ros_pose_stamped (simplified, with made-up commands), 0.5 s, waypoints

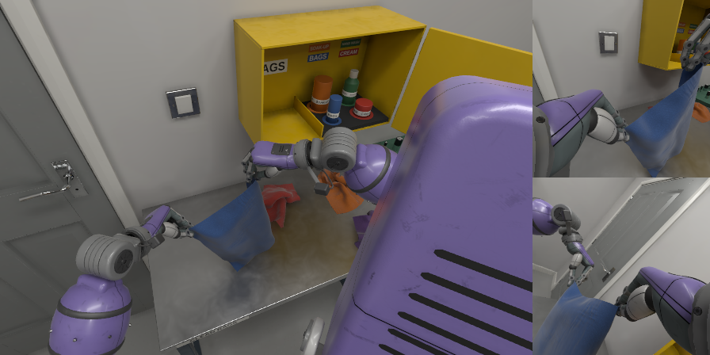R 545 -43 345, 36 31 -88, 48 75 46, 0, tips 12 45 123, 22 49 125, 3 52 127, -12 47 122. L 530 131 238, 3 -59 -81, -98 12 -12, 0, tips 15 -39 126, 22 -53 126, 3 -49 126, -13 -47 122. Base. Camera 89 118 824, 65 -28 -70, -38 -92 2
right_pose: {position: {x: 0.5453, y: -0.0426, z: 0.3453}, orientation: {x: 0.287, y: 0.926, z: 0.206, w: 0.133}}
right_gripper: {position: 0.0000}
right_thumb: {thumb_x: 0.0125, thumb_y: 0.0455, thumb_z: 0.1235}
right_index: {index_x: 0.0216, index_y: 0.0486, index_z: 0.1251}
right_middle: {middle_x: 0.0032, middle_y: 0.0516, middle_z: 0.1269}
right_ring: {ring_x: -0.0125, ring_y: 0.0466, ring_z: 0.1219}
left_pose: {position: {x: 0.5300, y: 0.1307, z: 0.2378}, orientation: {x: 0.615, y: -0.726, z: 0.244, w: 0.188}}
left_gripper: {position: 0.0000}
left_thumb: {thumb_x: 0.0155, thumb_y: -0.0388, thumb_z: 0.1258}
left_index: {index_x: 0.0217, index_y: -0.0531, index_z: 0.1265}
left_middle: {middle_x: 0.0035, middle_y: -0.0493, middle_z: 0.1257}
left_ring: {ring_x: -0.0126, ring_y: -0.0472, ring_z: 0.1216}
base: {forward: 0.0000, left: 0.0000, turn_left: 0.000}

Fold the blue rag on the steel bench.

right_pose: {position: {x: 0.5453, y: -0.0400, z: 0.3391}, orientation: {x: 0.440, y: 0.869, z: 0.211, w: 0.075}}
right_thumb: {thumb_x: 0.0206, thumb_y: 0.0827, thumb_z: 0.1004}
right_index: {index_x: 0.0177, index_y: 0.0252, index_z: 0.1121}
right_middle: {middle_x: 0.0049, middle_y: 0.0366, middle_z: 0.1186}
left_pose: {position: {x: 0.5355, y: 0.1533, z: 0.2678}, orientation: {x: 0.639, y: -0.721, z: 0.234, w: 0.131}}
left_thumb: {thumb_x: 0.0211, thumb_y: -0.0836, thumb_z: 0.1002}
left_index: {index_x: 0.0187, index_y: -0.0256, index_z: 0.1124}
left_middle: {middle_x: 0.0056, middle_y: -0.0369, middle_z: 0.1179}
left_ring: {ring_x: -0.0126, ring_y: -0.0479, ring_z: 0.1216}
base: {forward: 0.0001, left: 0.0000, turn_left: 0.000}
